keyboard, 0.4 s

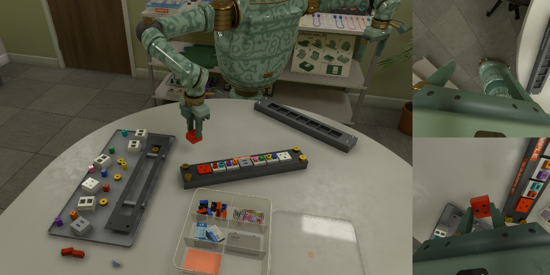R -35 656 899, -2 100 1, 61 2 -79, 36. L 691 529 1271, 0 100 0, -87 0 -50, 110. Base. Camera 763, 1 61 80, 100 -1 0

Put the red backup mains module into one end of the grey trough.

R> d100 w32 q25 x10
